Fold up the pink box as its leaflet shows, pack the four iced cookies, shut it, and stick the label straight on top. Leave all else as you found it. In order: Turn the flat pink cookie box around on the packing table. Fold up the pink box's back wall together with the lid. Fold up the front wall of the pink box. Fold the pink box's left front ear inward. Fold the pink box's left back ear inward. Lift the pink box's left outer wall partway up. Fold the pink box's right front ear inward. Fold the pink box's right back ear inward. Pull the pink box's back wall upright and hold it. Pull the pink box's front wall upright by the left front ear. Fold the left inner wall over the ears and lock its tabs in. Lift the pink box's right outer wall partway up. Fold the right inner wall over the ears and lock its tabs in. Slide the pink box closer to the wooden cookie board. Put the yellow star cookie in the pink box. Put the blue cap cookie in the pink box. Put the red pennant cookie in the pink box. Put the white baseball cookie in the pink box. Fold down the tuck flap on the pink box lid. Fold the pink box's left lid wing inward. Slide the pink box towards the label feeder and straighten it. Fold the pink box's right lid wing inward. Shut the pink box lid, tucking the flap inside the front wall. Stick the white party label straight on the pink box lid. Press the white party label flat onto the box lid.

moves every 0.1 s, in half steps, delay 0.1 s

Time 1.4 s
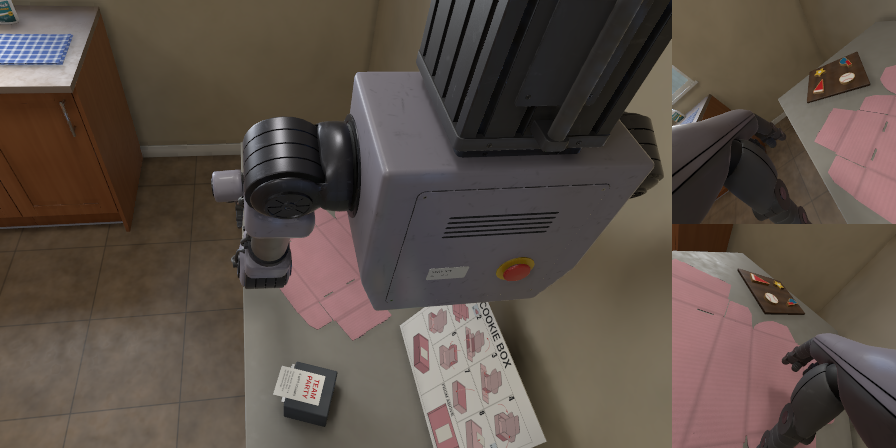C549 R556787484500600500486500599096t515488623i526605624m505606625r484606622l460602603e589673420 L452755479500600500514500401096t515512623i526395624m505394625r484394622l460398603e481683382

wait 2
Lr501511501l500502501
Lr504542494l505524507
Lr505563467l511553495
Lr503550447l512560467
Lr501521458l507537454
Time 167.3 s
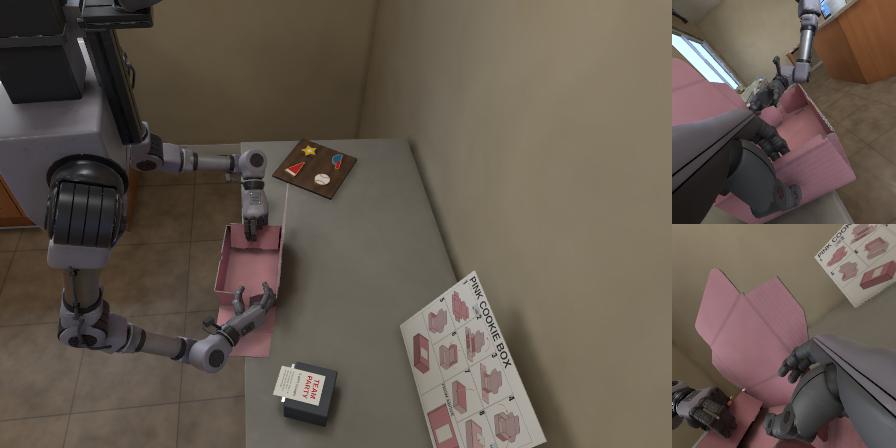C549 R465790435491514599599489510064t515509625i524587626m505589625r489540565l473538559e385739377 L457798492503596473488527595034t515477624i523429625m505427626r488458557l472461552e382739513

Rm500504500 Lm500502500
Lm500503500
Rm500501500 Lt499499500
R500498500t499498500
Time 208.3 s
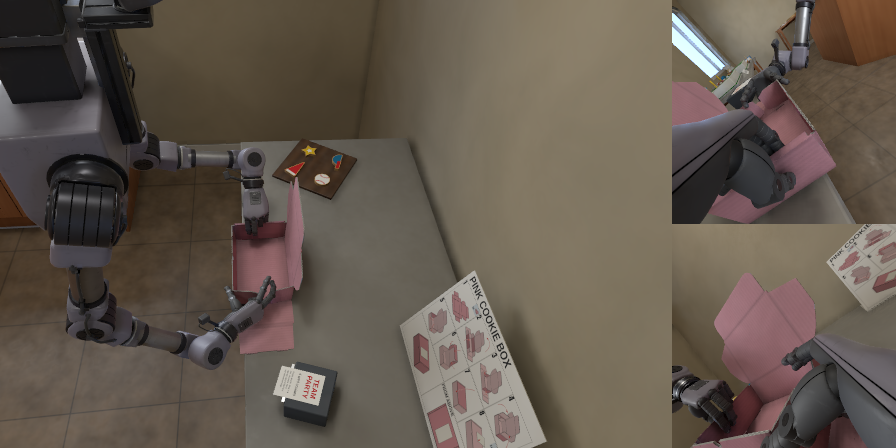C549 R462793440492514599597479511096t514482621i526604625m505609625r489540566l473538560e387740382 L456799496502599490484511598004t515462622i521443623m505442623r488456555l472459550e380739514

R507496483499472498500 Lt502487495i500505498
R511494478501464497500
R510494481500466500500 Li500505499
R517492486497476504500 Lt501487496
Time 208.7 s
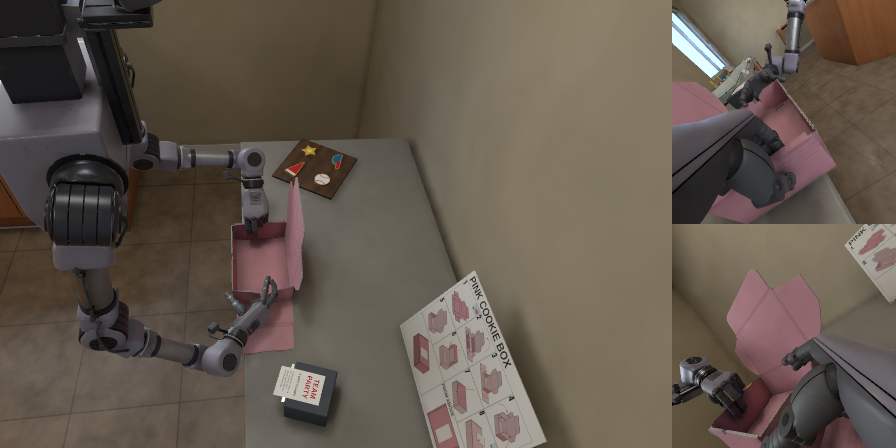C549 R463792437473513595593478530096t514482621i526604625m505609625r489540566l473538560e395741377 L456799496502599490484511598005t515462622i521443623m505442623r488456555l472459550e380739514

R521494493496486509500 Lt501488496
R519500497495496512500
R511506499495502512500
R499508498498502508500
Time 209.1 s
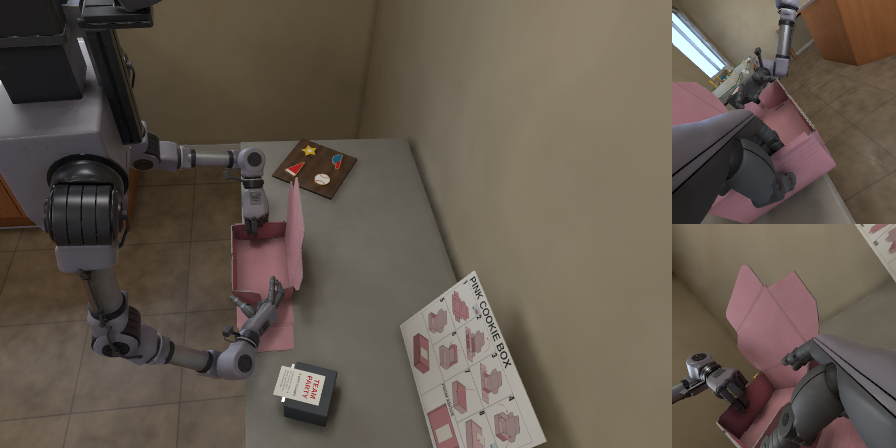C549 R467791435464514592592486538096t514482621i526604625m505609625r489540566l473538560e402742374 L456799496502599490484511598005t515462622i521442624m505442623r488456555l472459550e379739514

R495510498497500504500
R490512499
R487514498
R488514499498502505500
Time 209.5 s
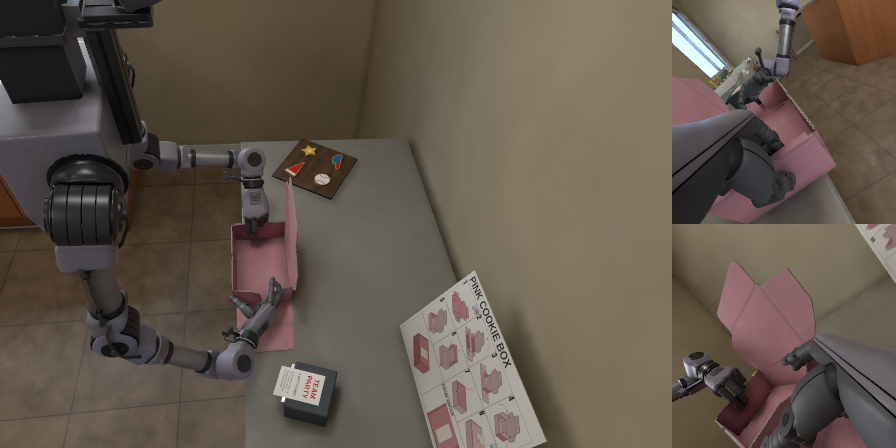C549 R466792435464514592591486538096t514482621i526604625m505608625r489540566l473538560e401742374 L456799496502599490484511598005t515462622i521443624m505442623r488456555l472459550e380739514

R490514503498506505500
R491512509498518505500
R490512515498530505500
R487512518499534507500
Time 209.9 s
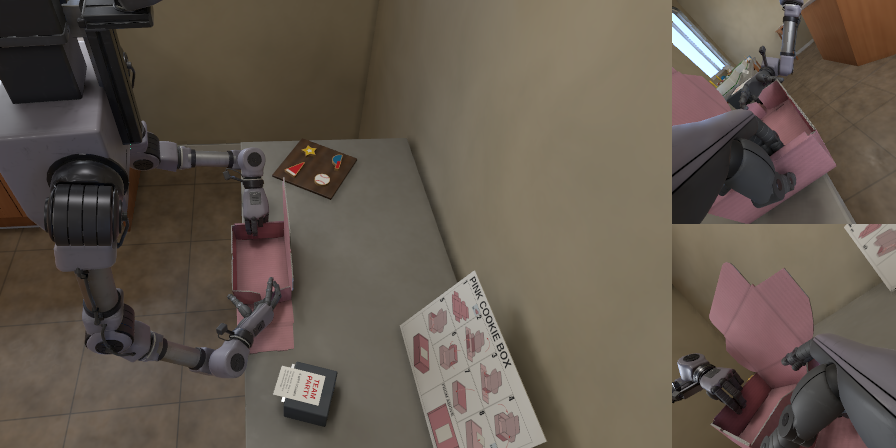C549 R465793437472514595594485530096t514482621i526604625m505609625r489540566l473538560e398741375 L456799496502599490484511598005t515462622i521443624m505442623r488456555l472459550e379739514

R489512517499532507500
R491512509498522508500t500502501
R495510503m500497501
R497510499500504509500m500495501
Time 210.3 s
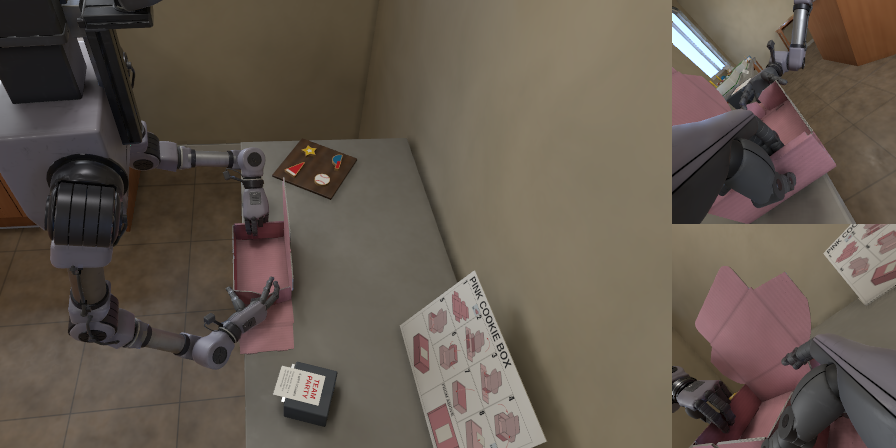C549 R464793440490514598598484512096t513480620i526604625m505611624r489540566l473538560e388740381 L456799496502599490484511598005t515462622i521443624m505442623r488456555l472459550e380739514

hold
hold
R496508502500502504500 Lm500504499
R496506502501502502500
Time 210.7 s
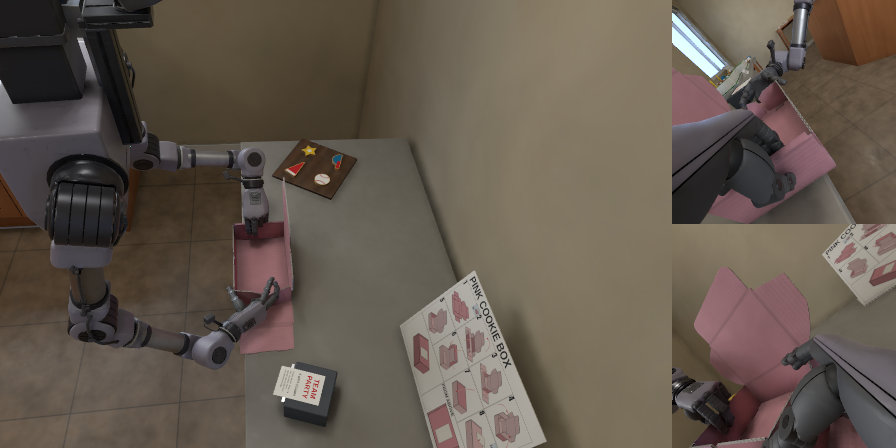C549 R464793439490514599598484512096t513480620i526604625m505610624r489540566l473538560e388740381 L456799496502599490484511598005t515462622i521443624m505442623r488456555l472459550e379739514

R496504502502502499500
R498502501501502497500
hold
Rm500499500
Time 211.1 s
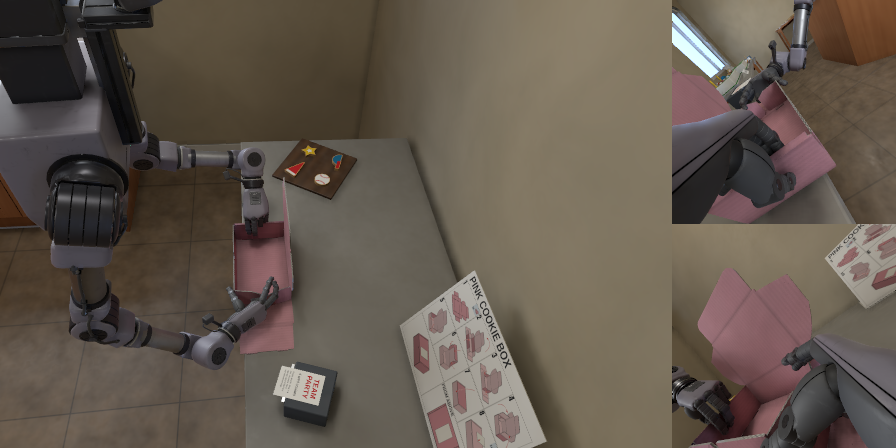C549 R464793440491514599598481511096t514480620i526604625m505608625r489540566l473538560e388740381 L456799496502599490484511598005t515462622i521443624m505442624r488456555l472459550e379739514

Rt499503501
Rm500501500
hold
hold
R498500501501500497500
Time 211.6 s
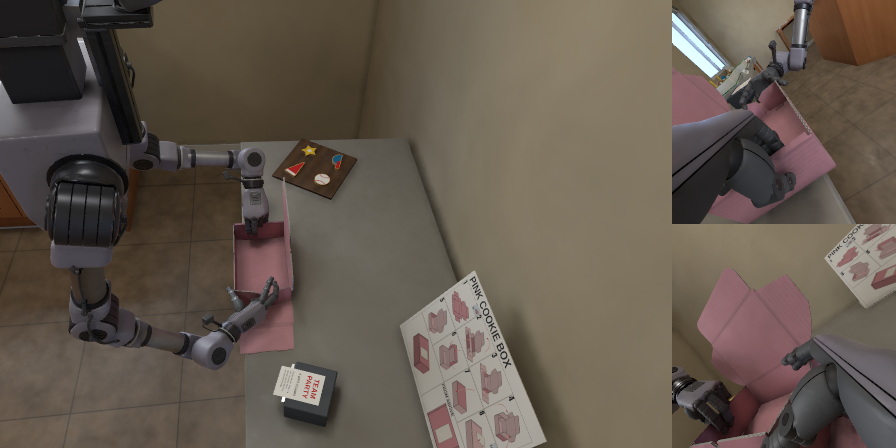C549 R464793440491514599598482511096t513480620i526604625m505609625r489540566l473538560e388740381 L456799496502599490484511598005t515462622i521443624m505442624r488456555l472459550e380739514

R498498501502500495500
hold
hold
R500500500
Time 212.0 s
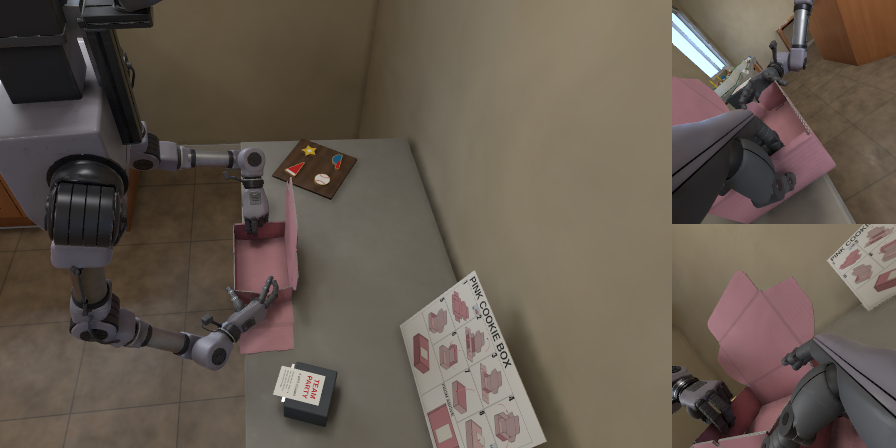C549 R464793440491514599597479512096t513481620i526604625m505609625r489540566l473538560e389740381 L456799496502599490484511598005t515462622i521443624m505442624r488456555l472459550e380739514

hold
hold
L497514499
L497520499
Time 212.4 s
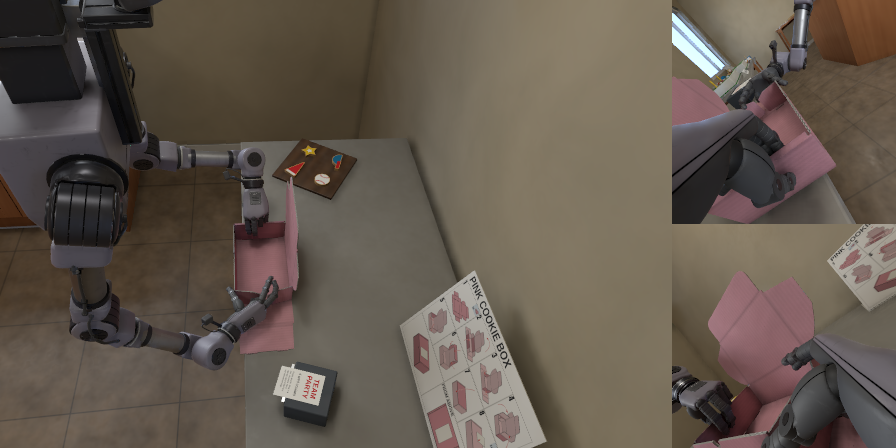C549 R464793440491514599597479511096t513481620i526604625m505609625r489540566l473538560e389740381 L456799496502599490484511598005t515462622i521443624m505442624r488456555l472459550e380739514

L497524499
L497528499
L497532499
L497534499
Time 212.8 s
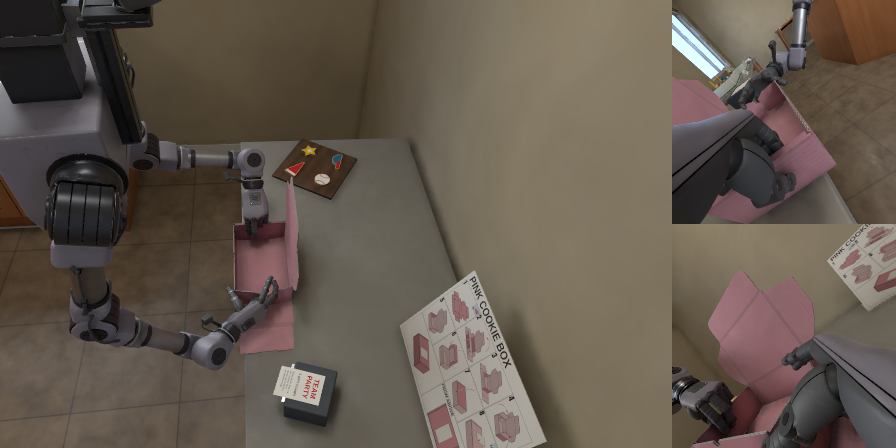C549 R464793440491513599597479511096t513481620i526604625m505609625r489540566l473538560e389740381 L457799496504599489485511598005t515462623i521443624m505443623r488456555l472459550e380739513

L497534499
hold
hold
hold
L496534500t501493498i500502499m500502499
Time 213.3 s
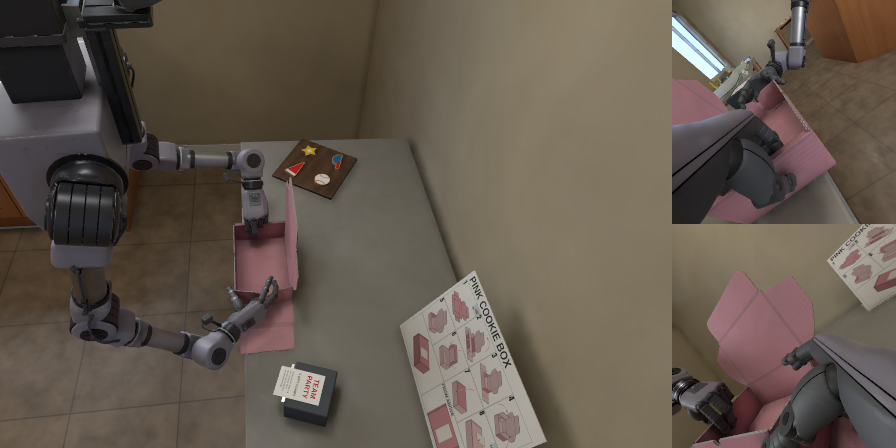C549 R464793440491513599597479511096t513481620i526604625m505609625r489540566l473538560e389740382 L457800496505599490485511598005t515463623i521443624m505443623r488456555l472459550e379739513

L496536500t500499500i500500501m500500501
Lt500501500i500499500m500499500
hold
Lt500499499i500498499m500498499
L494532506t500499499i500498500m500498500r500500501
